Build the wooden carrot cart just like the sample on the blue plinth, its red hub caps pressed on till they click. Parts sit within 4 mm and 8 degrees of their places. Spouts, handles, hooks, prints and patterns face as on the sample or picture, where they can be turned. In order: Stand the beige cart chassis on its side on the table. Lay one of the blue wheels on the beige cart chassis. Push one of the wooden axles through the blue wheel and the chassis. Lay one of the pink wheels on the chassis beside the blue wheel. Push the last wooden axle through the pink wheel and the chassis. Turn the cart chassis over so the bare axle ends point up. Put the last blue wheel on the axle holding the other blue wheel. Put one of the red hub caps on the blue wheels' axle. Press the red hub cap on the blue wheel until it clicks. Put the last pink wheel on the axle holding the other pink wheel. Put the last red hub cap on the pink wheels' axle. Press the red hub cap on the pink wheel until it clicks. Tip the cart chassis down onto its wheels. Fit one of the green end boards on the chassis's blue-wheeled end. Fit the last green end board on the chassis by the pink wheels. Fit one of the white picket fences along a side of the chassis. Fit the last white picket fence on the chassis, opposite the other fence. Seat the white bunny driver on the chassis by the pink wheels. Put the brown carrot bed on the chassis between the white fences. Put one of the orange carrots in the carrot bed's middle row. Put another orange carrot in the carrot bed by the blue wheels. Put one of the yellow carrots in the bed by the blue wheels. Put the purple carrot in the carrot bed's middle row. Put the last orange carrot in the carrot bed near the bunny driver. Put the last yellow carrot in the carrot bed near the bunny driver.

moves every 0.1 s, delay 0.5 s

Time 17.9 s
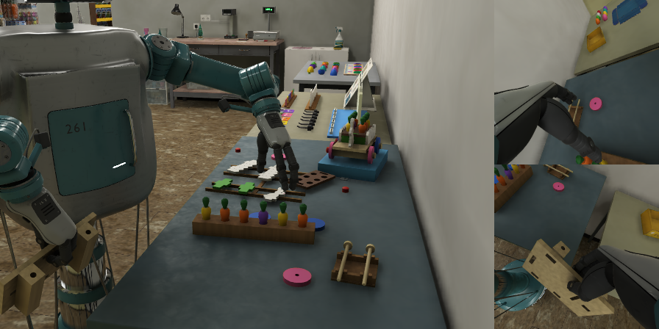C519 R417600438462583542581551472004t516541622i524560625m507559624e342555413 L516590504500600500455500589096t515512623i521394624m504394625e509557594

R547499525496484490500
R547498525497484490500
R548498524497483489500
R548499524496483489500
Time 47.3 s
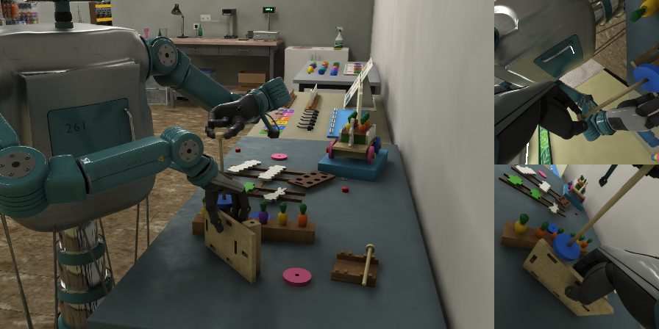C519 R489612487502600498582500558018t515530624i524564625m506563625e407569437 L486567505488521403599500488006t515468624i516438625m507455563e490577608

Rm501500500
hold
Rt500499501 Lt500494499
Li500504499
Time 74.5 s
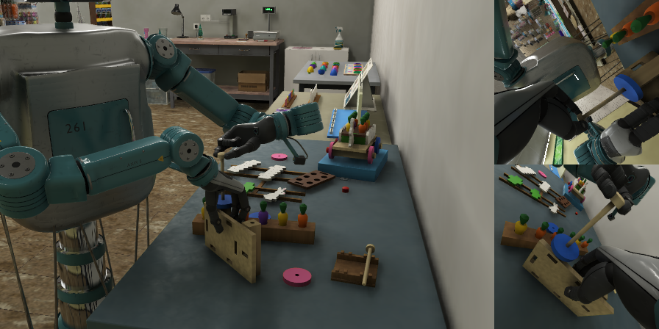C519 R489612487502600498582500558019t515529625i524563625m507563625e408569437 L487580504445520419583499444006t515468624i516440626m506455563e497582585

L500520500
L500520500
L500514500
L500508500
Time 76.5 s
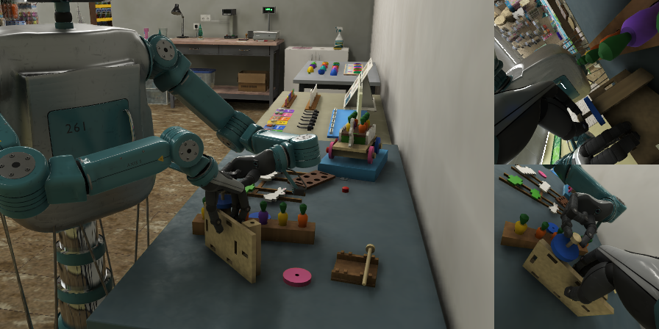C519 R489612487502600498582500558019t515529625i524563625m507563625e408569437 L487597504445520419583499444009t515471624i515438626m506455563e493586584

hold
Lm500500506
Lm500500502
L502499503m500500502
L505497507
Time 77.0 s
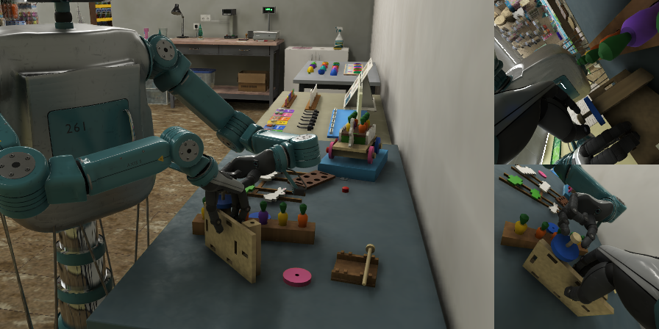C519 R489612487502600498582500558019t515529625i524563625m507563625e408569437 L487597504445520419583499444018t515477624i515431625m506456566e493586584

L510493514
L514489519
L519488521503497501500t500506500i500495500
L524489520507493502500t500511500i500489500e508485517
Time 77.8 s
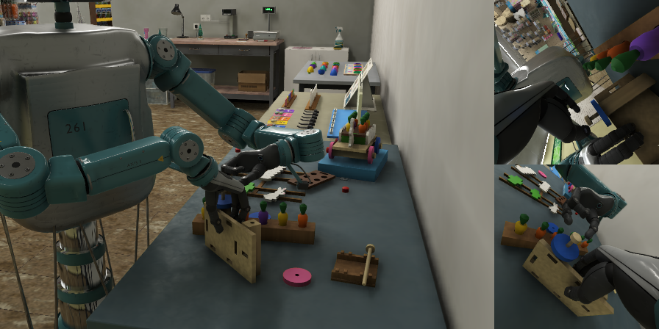C519 R489612487502600498582500558019t515529625i524563625m507563625e408569437 L492594511445521419583499444019t515477624i515429626m506457574e495583589

L520513490518481505500
L516513486518482505500
L514513483518482505500
L512513481518481505500
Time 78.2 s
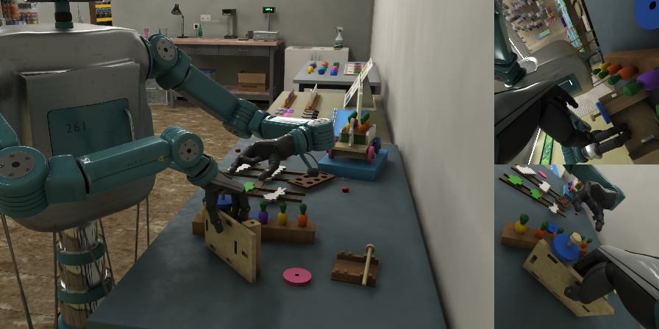C519 R489612487502600498582500558019t515529625i524563625m507563625e407569437 L504594516459533415591513461045t515494624i515412626m506457574e497578594

L512512480518481505500
L511512480519482505500
L512513480519482505500
L512513479518481505500
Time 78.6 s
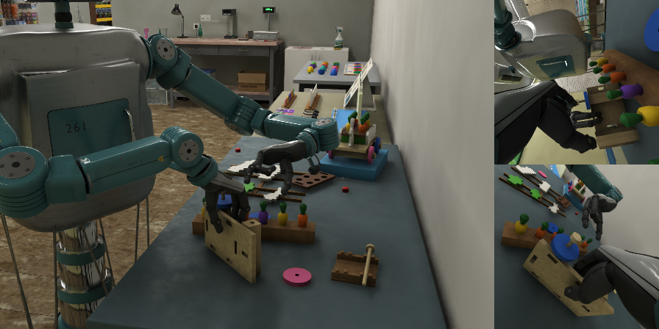C519 R489612487502600498582500558019t515529625i524563625m507563625e407569437 L513600511478553418596527492049t515497624i515409626m506457574e498577594

L512513479518481506500
L512513478518481506500
L511513477518481505500
L509514475518482505500e508493477
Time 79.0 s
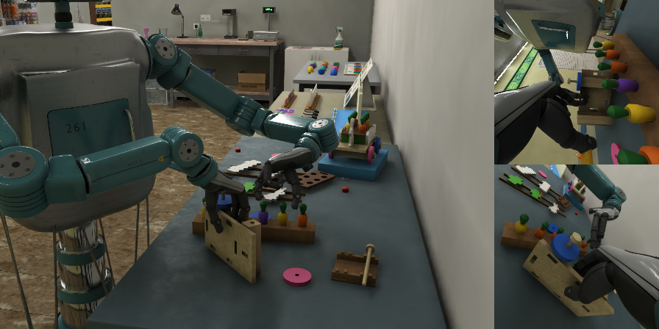C519 R489612487502600498582500558019t515529625i524563625m507563625e408569437 L518606503493573432591532526049t515497624i515409626m506457574e499577591

L507514473518482505500
L505514469519482505500
L501514465519481505500
L498514461518481505500
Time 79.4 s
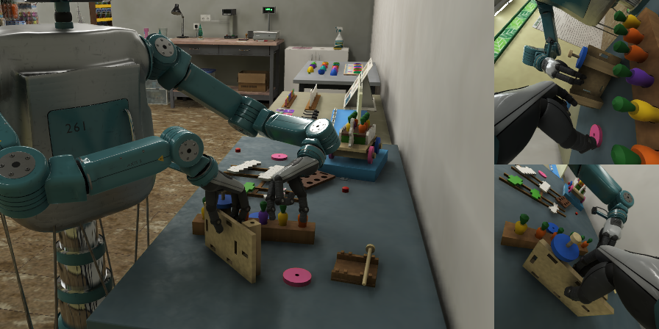C519 R489612487502600498582500558019t515529625i524563625m507563625e408569437 L524613495502588453577528557049t515497624i515409626m506457574e502576584

L497512466515484504500
L497507477510489503500
L498504488506494501500
hold
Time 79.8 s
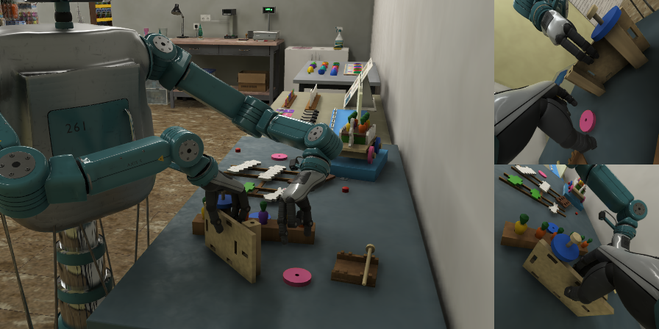C519 R489612487502600498582500558019t515529625i524563625m507563625e408569437 L527619484504598480557515581049t515497624i515409626m506457574e505573569

L500500499
hold
hold
hold
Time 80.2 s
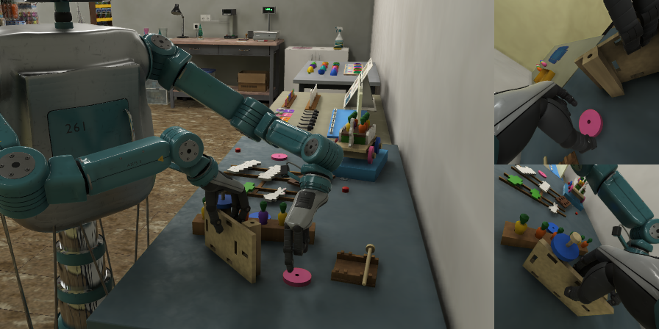C519 R489612486502600498582500558019t515529625i524563625m507563625e408569437 L526623472500600499539501592049t515497624i515409626m506457574e504570555

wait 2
L500507500
L500515500
L500519500
L500518500
L500513500
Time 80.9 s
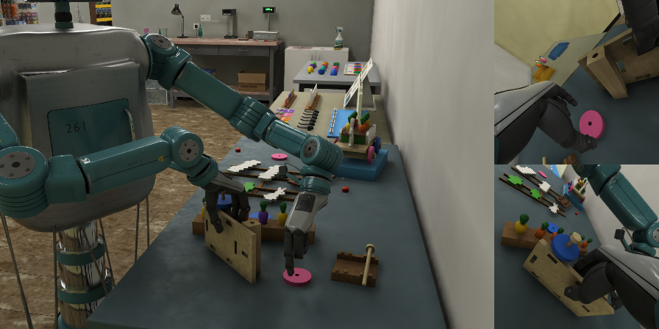C519 R489612487502600498582500558019t515529625i524563625m507563625e408569437 L526624472501600500538499592049t515497624i515409626m506457574e504570554

L500508500
hold
hold
Lt500496500i500501499
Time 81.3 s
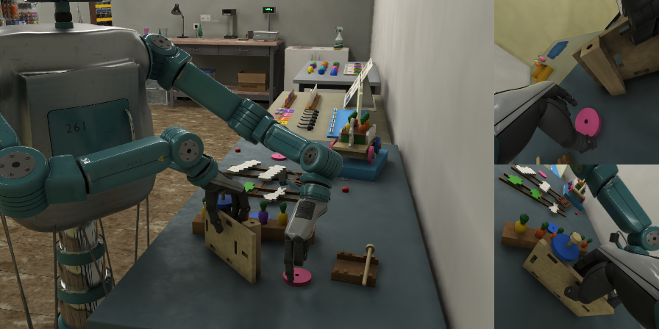C519 R489612487502600498582500558019t515529625i524563625m507563625e407569437 L526629472500600500538499592049t515497624i515409626m506457574e502572553

Lt500494500i500503500
Li500504500
Lt500495500i500506500
Lt500495500
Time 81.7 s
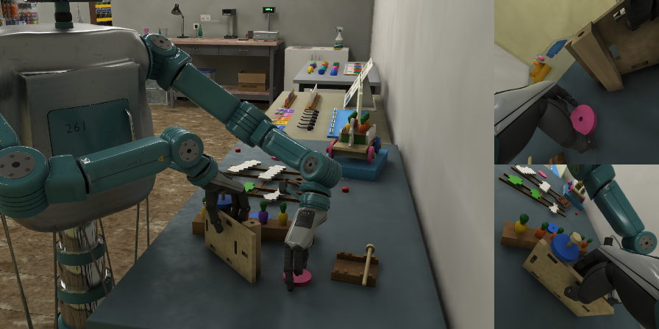C519 R489612487502600498582500558019t515529625i524563625m507563625e408569437 L526632472500600500538500592049t515497624i515409626m506457574e501573552

Li500505500
Lt500496500i500505500
Li500505500
Lt500498500i500503500
Lt500493500i500508500m500500498
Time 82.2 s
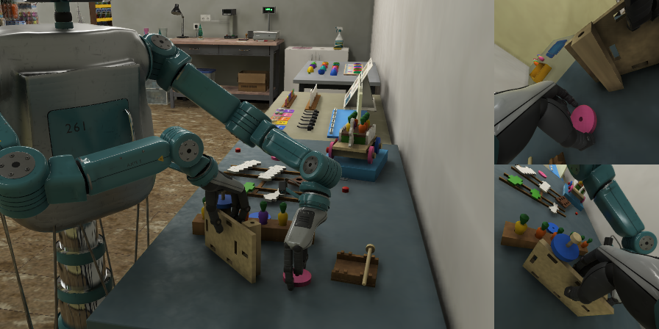C519 R489612487502600498582500558019t515529625i524563625m507563625e407569437 L526632472501600500538500592040t515490624i515414625m506457574e501573552

Lt501488499i501513499m500500497
Lt501488499m500500497
Lt501486499i501514499m500500497
Lm500500497
Lm500500497
Lm500500497
hold
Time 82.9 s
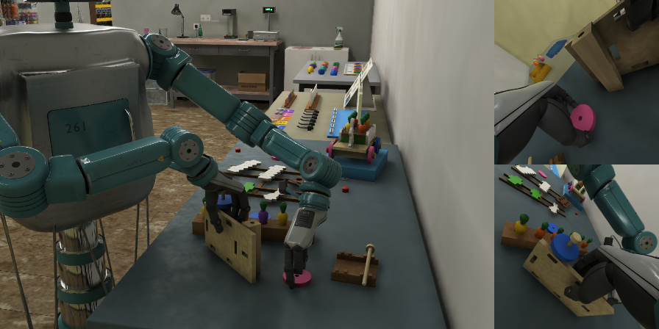C519 R489612487502600498582500558019t515529625i524563625m507563625e407569437 L526632472500600500538500592035t515487624i515418625m506457572e501573552

Lt500487498m500500497
L500497500t500489499i501512499m500500497
L500490500t500491499i501510499
L499479500t500493499i501508499m500499498
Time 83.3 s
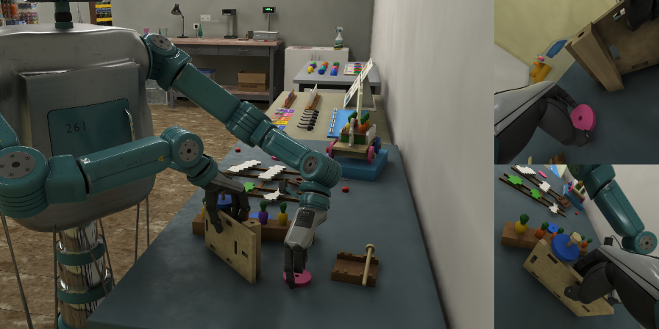C519 R489612487502600498582500558019t515529625i524563625m507563625e408569437 L526632472501600500538500592034t515487625i515418625m506457568e501573552

L498467501t500494499i501507499
L495457502500501501500i500506500m500499501
L493451502500502501500t500494500i500505500
L489448503500503500500t500495500m500500502e512482509
L484450504500505500500m500500502e511482510
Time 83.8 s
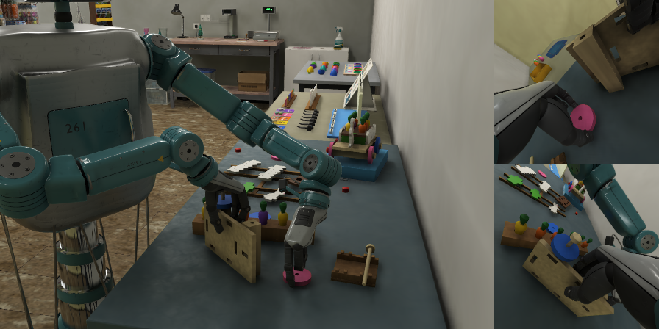C519 R489612487502600498582500558019t515529625i524563625m507563625e408569437 L526631472501600500538499592034t515487625i515418625m507457564e502573553

L473461508500507500500
L460479512500510500500i501505500m500500502
L457495513500511500500
L466506510501509501500
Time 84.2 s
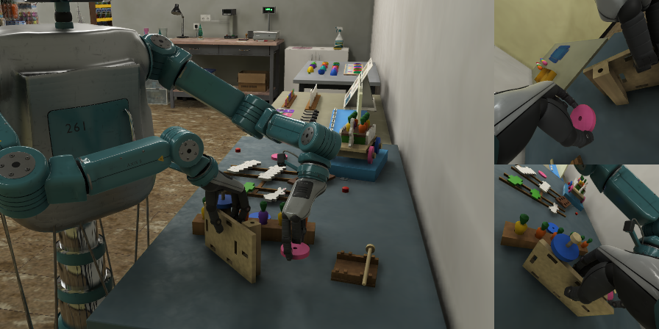C519 R489612487502600498582500558019t515529625i524563625m507563625e407569437 L524611473500600500540500592036t515487624i515418625m506455564e507566558

L479509506501506501500
L491509502m500501501
L499505500
hold
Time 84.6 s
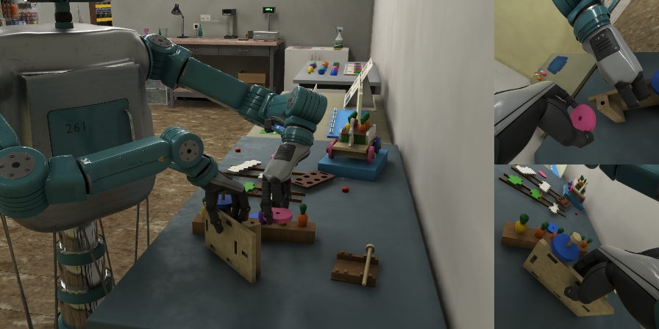C519 R489612487502600498582500558019t515529625i524563625m507563625e408569437 L510598476502600500550499586036t515488624i515418625m506456566e508565564

hold
L500500500
hold
hold
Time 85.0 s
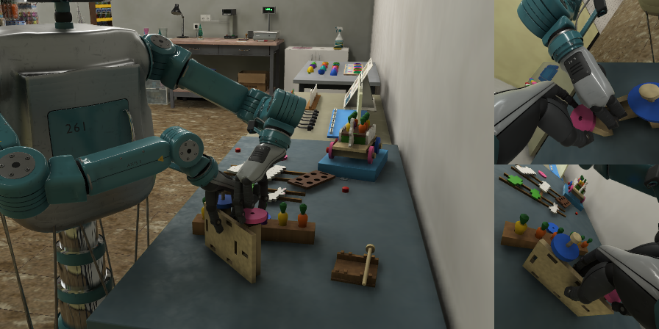C519 R489612487502600498582500558019t515529625i524563625m507563625e408569437 L503600478501600501556499583036t515488624i516418625m506456567e508567565

hold
hold
L500502500t501496500
L500504500
L500505500
L500504500
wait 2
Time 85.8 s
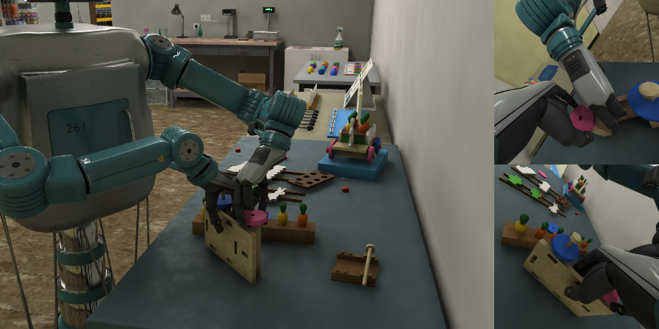C519 R489612487502600498582500558019t515529625i524563625m507563625e408569437 L503601478501600501556499583035t515488624i516418625m506456568e508567565

hold
hold
hold
hold
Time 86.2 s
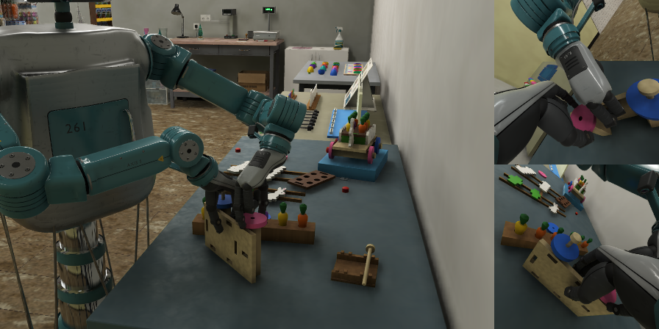C519 R489612487502600498582500558019t515529625i524563625m507563625e408569437 L503603478501600501556499583036t516488625i516418625m506456568e507568565

hold
Lt501498500i500502500
Lt499500500i500501500
Lt500501500i500499500
Lt500502500i500498500
Lt500502500i500497500
Lt500503500i500497500
Lt500506500i500495500m500500502
Lm500500504
Li500497500m500500505
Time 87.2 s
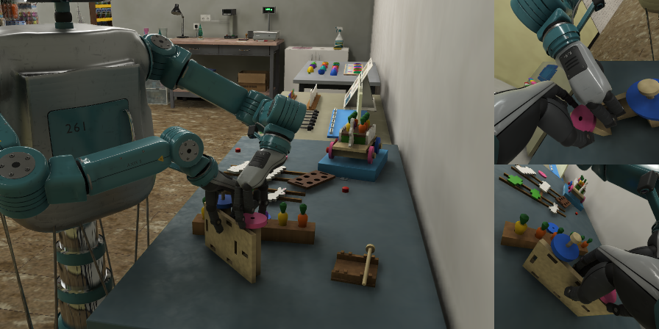C519 R489612487502600498582500558019t515529625i524563625m507563625e408569437 L503603478501600501556499583037t515489625i515417625m506456568e507568565

hold
Lm500500502
Lm500500501
R500500500500500499500 L500497500
R499500500500500497500 L500490500m500500501
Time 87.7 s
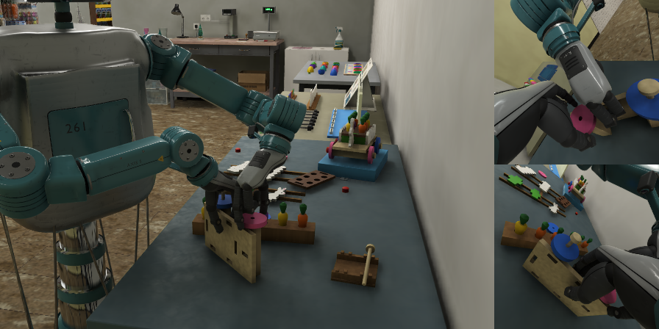C519 R489612487502600498582500558019t515529625i524563625m507563625e408569437 L503603478501600501556499583046t516495625i515411625m506457571e507568565

R499500500501500495500 L500480500
R499500501502499494500 L500471500
R499501500501499493500 L505470501499496501500t500495500i500505500
R499500501501500492500 L515475504499489502500t500490500i500511500
R498501501501500492500 L525488506499481503500t500489500i500512500
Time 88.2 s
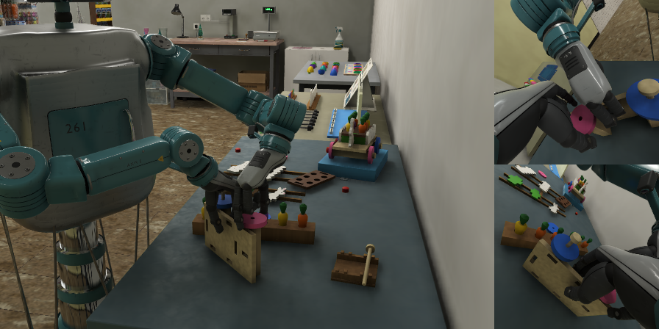C519 R489612487502600498582499558019t515529625i524563625m507563625e407569437 L503602478501600501556499583047t516496625i515411625m506457574e507568565

R499500501502499492500 L531505508499475503500t500490500i500512500
R499500501502499492500 L534516509499473503500t500491500i500507500
R499500500501500492500 L536519509499472503500t500491500i500505500
R498501501501500492500 L536518509499472504500t500501500i500503500
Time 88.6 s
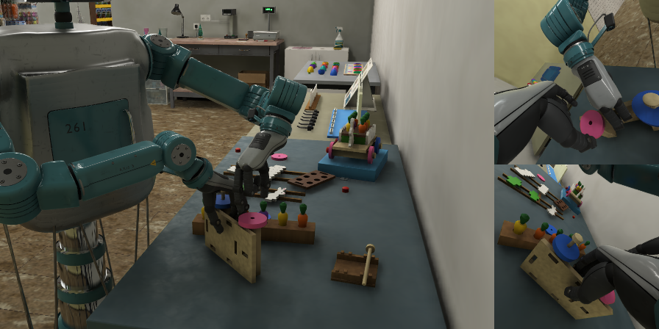C519 R489612487511599499581492559019t515529625i524563625m507563625e404571436 L504592478500600500555500584046t516495625i515412625m506457574e509564564

R498501500501499492500 L535518509499472504500t500499499i500507499m500500497
R499500501501499493500 L535519509499472503500i500501500m499500500
R500500500501500495500 L535519509499472502500t500495499i500503499m500500499
L536518509498472503500t500499500i500499500m500500502
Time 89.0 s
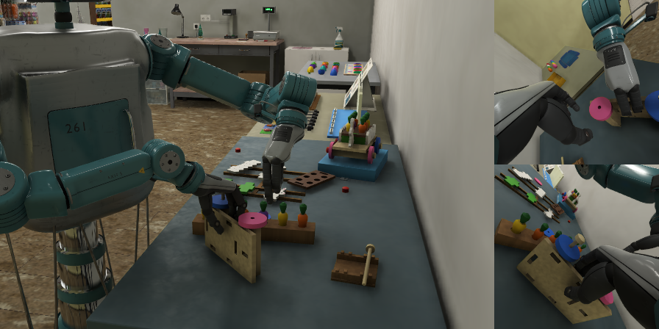C519 R489612487524597502578479559019t515529625i524563625m507563625e398576434 L517593482496600498520503598024t515481625i515427626m506457574e509564574

L535518508498472503500i500501500m500500501
R500500500 L535519509499472503500t500499500i500503500m500500499e498504502
L535519509499472503500t500498500m500500497e498503498
L535518509499472503500t499500500i500499500m500500501
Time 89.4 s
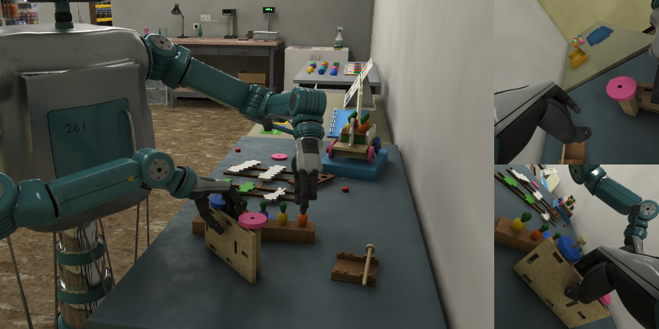C519 R489612488534594504575470559019t515529625i524563625m507563625e394579434 L532601486492599494478504598020t516479624i516431625m506457573e508567579

L534518508499472503500t499499500i499497500
L534519509499472503500
L534519508499472503500
L529516507499476502500
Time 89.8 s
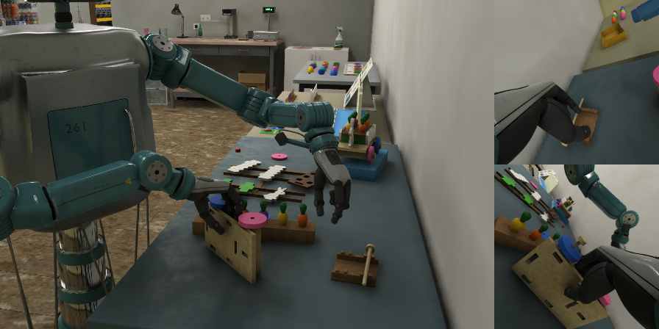C519 R489612488535594504575469559019t515529625i524563625m507563625e393579434 L545607489491599489445504584018t516477624i516432625m506457574e507568580

L519510505500483501500
L510505503500491501500
hold
hold
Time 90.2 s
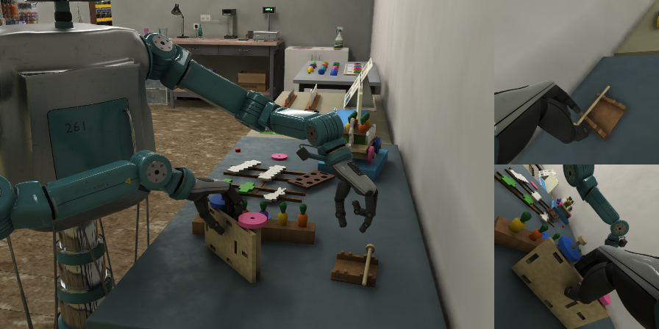C519 R489612488535594504575469559019t515529625i524563625m507563625e393579434 L560615493491598483416502555017t515476624i515431625m506457574e506571577

L500500499500500499500
hold
hold
hold
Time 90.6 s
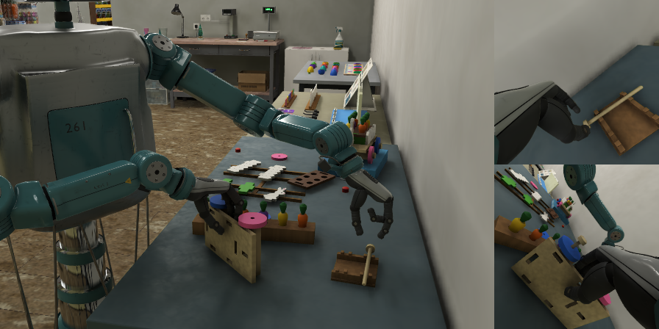C519 R489612488535594504575469559019t515529625i524563625m507563625e393579434 L569620495493598481405499531017t515476624i515431625m506457575e505572571

hold
L500507500
L500514500
L500519500
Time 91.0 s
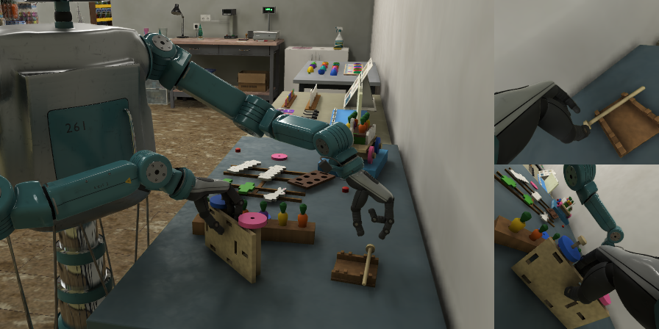C519 R489612488535594504575469559019t515529625i524563625m507563625e393579434 L569620495494598480405500531017t515476624i515431625m506457575e505572571

L500518500
L500514500
L500508500
hold
hold
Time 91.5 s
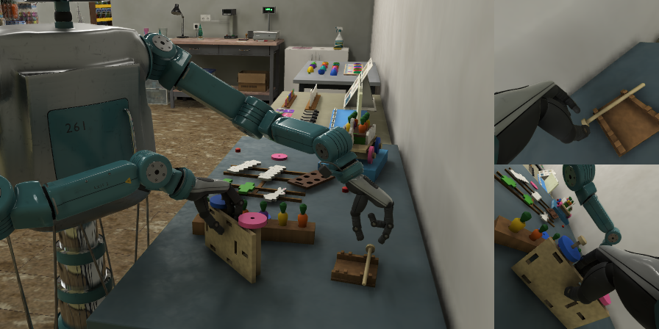C519 R489612488535594504575469559019t515529625i524563625m507563625e393579434 L569624495494598480405500531017t515476624i515431625m506457575e504573570

Lt500498500i500502500
Lt500496500i500504500
hold
Lt500497500i500504500
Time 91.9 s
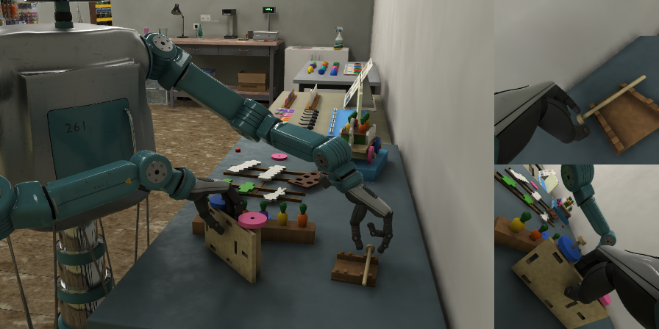C519 R489612488535594504575469559019t515529625i524563625m507563625e393579434 L569629495494598480405500531017t515476624i515431625m506457575e503575569

Lt500497500i500504500
Li500504500
Lt500497500i500504500
Lt500497500i500504500
Li500503499
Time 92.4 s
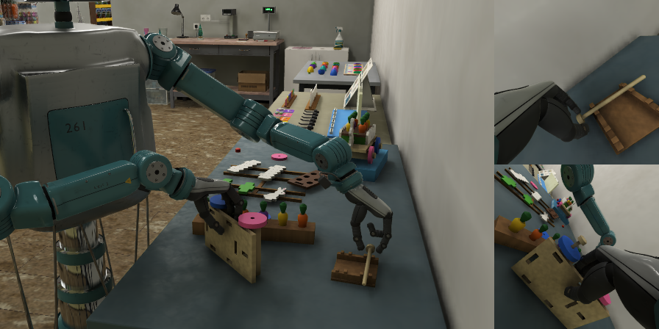C519 R489612488535594504575469559019t515529625i524563625m507563625e393579434 L569629495494598480405500531012t515472624i515434625m506457575e503575569

Lt501489497i502512496m500500497
Lt502481493i503519492
Lt502478492i504521492m500500497
Lt502478492m500500497
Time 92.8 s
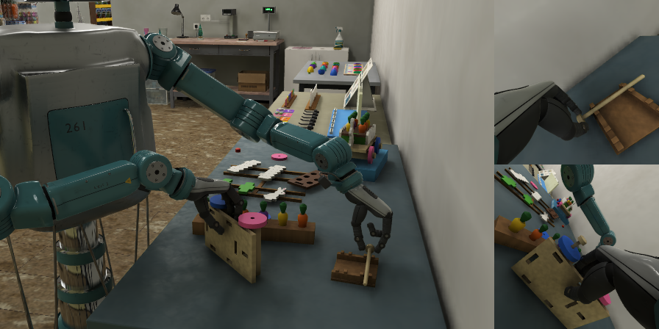C519 R489612488535594504575469559019t515529625i524563625m507563625e393579434 L569629495494598480405500531008t515470624i515438626m506457575e503575569

Li504521492m500500497
Lm500500497
Li501522491m500500497
hold
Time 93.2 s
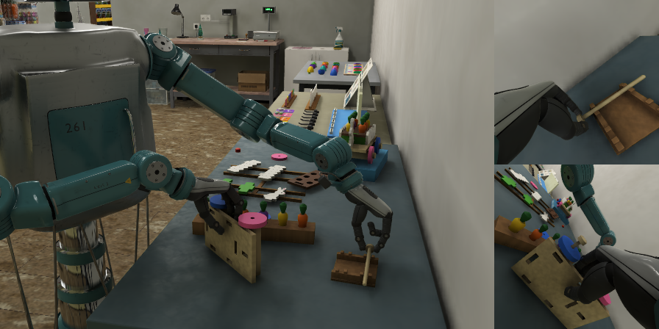C519 R489612488535594504575469559019t515529625i524563625m507563625e393579434 L569629495494598480405500531005t515468624i516440625m506457572e503575569

Lt506479493m500500497
hold
Li504521491m500500497
L500491500
